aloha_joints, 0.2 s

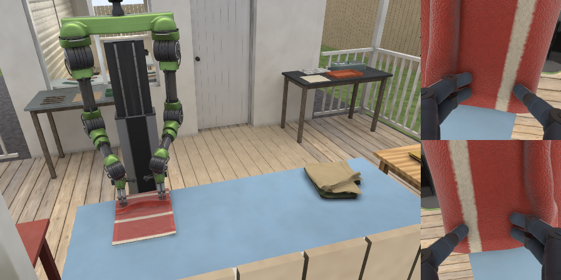R joints -20 -7 81 12 -108 20, 316 -118 825, 7 0 -100, 100 0 7, 57, tips 0 -40 145, 12 34 146, -12 34 146. L joints -24 -5 79 15 -107 24, 319 90 825, 7 0 -100, -100 0 -7, 56, tips 0 39 145, 12 -34 146, -12 -34 146. Torso joints 820. Base. Camera 1739 72 1857, -87 19 -45, 23 97 -4
[-0.418, -0.091, 1.376, 0.257, -1.863, 0.423, 0.44, 0.000, 0.039, 0.145, 0.012, -0.034, 0.146, -0.012, -0.034, 0.146, -0.340, -0.125, 1.409, 0.209, -1.881, 0.346, 0.45, 0.000, -0.040, 0.145, 0.012, 0.034, 0.146, -0.012, 0.034, 0.146, 0.820, 0.000, 0.000, 0.000]

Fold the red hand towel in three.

[-0.412, -0.078, 1.360, 0.256, -1.868, 0.417, 0.51, 0.000, 0.044, 0.145, 0.012, -0.038, 0.146, -0.012, -0.038, 0.146, -0.336, -0.115, 1.398, 0.207, -1.882, 0.342, 0.51, 0.000, -0.044, 0.145, 0.012, 0.038, 0.146, -0.012, 0.038, 0.146, 0.820, 0.000, 0.000, 0.000]
